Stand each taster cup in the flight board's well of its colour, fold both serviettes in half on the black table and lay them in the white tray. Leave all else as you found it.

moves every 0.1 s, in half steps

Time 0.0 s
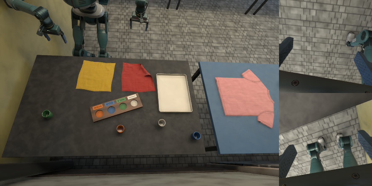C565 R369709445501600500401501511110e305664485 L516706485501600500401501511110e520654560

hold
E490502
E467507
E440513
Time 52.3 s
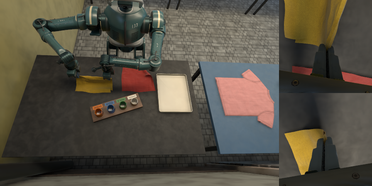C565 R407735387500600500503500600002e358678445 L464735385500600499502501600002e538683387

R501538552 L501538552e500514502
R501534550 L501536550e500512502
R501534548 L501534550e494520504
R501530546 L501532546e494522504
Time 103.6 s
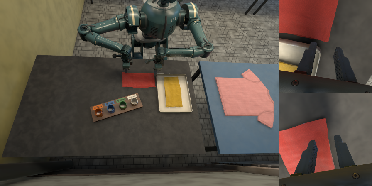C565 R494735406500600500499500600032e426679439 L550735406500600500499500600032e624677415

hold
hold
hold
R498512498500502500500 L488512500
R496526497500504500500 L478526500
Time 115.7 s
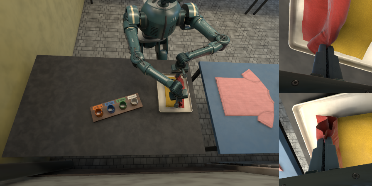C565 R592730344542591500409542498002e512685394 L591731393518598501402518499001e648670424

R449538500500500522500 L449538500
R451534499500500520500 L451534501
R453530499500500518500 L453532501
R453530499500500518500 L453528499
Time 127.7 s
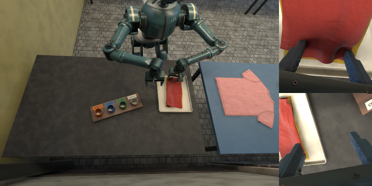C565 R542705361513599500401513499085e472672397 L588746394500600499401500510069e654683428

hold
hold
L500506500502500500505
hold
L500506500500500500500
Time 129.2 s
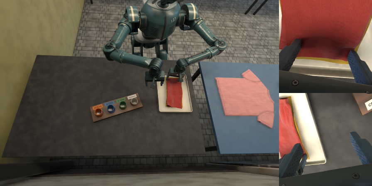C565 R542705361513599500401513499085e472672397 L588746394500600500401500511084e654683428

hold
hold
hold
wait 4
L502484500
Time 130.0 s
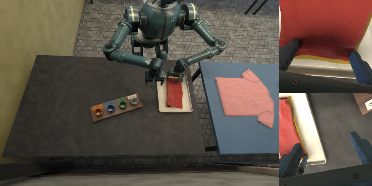C565 R542705361513599500401513499085e472672397 L588746394500600500401500511090e654683428

L502464502
L501446506
L500436512
L500426522
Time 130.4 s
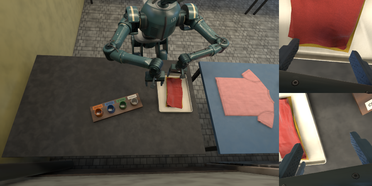C565 R542705361513599500401513499085e472672397 L588734396500600499401500510090e655679429

L499420535
L500416541
L500420541e506454509
L501434535e504458509
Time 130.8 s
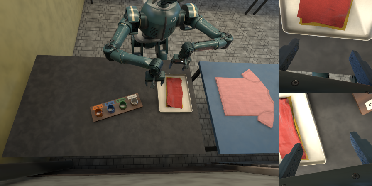C565 R542705361513599500401513499085e472672397 L588716404500600499401500510090e657670431

L501450527
L499474514
L499492504
hold
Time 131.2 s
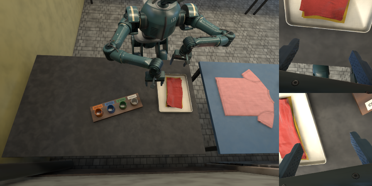C565 R542705361513599500401513499085e472672397 L588711407500600499401500510090e658666432

hold
hold
hold
hold
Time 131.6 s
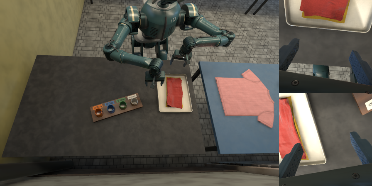C565 R542705361513599500401513499085e472672397 L588711407500600500401500510090e658666432

hold
hold
hold
hold
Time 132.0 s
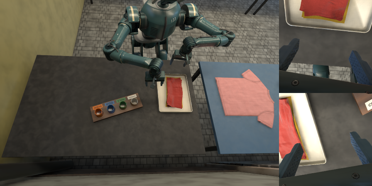C565 R542705361513599500401513499085e472672397 L588711407500600500401500510090e658666432

done
